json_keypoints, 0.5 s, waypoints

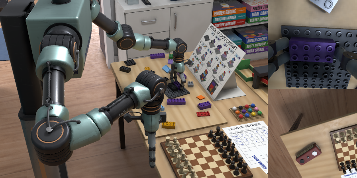R 351 -359 327, 0 0 -100, 0 100 0, 126, tips 0 -75 146, 12 74 147, -12 74 147. L 535 473 41, 1 0 -100, 40 -92 1, 64, tips 0 40 145, 12 -40 146, -12 -40 146. Base. Camera 318 -1230 1107, -2 84 -54, 100 0 -3
{"right": {"points": [351.1, -359.2, 446.9, 350.7, -432.1, 326.9, 350.7, -286.0, 327.0], "thumb": [0.0, -74.9, 145.6], "index": [11.5, 73.6, 146.7], "middle": [-11.5, 73.6, 146.7]}, "left": {"points": [533.6, 473.3, 161.5, 551.7, 434.7, 41.8, 518.0, 511.4, 41.2], "thumb": [0.0, 40.5, 145.0], "index": [11.5, -40.4, 146.4], "middle": [-11.5, -40.5, 146.0]}, "base": [0.0, 0.0, 0.000]}

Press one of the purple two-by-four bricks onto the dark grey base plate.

{"right": {"points": [350.6, -359.1, 446.8, 350.2, -432.1, 326.8, 350.2, -286.0, 326.9]}, "left": {"points": [533.7, 473.0, 182.5, 552.5, 431.5, 62.4, 515.6, 515.3, 62.6], "thumb": [0.0, 45.0, 145.0], "index": [11.5, -43.7, 146.4], "middle": [-11.5, -43.8, 145.9]}, "base": [0.2, 0.1, 0.000]}
